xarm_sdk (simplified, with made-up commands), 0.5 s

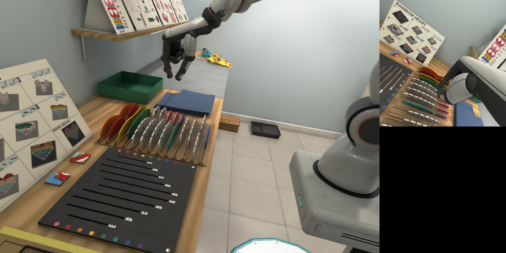R 628 -102 1090, 7 0 -100, 100 -2 7, 0, tips 21 51 177, 23 81 178, 9 62 105, -14 57 94, -30 55 85. Base. Camera 407 641 1302, 17 -87 -46, -96 -25 12
arm.set_servo_cartesian([628.3, -101.8, 1090.4, 175.9, 0.0, 88.6])
arm.set_gripper_position(0)
arm.move_thumb(21.1, 51.5, 177.0)
arm.move_index(22.6, 81.3, 178.3)
arm.move_middle(8.7, 62.1, 105.5)
arm.move_ring(-14.0, 57.2, 94.2)
arm.move_little(-30.4, 55.2, 84.9)
base.move(0.0, 0.0, 0.0)

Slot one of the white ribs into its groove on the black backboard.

arm.set_servo_cartesian([627.9, -101.5, 1040.9, 175.9, -0.1, 88.6])
arm.move_thumb(21.0, 51.5, 177.0)
arm.move_index(22.2, 81.8, 178.4)
arm.move_middle(8.7, 61.9, 105.1)
arm.move_ring(-13.9, 56.9, 93.6)
arm.move_little(-29.7, 55.2, 84.2)
base.move(0.0, 0.1, 0.0)
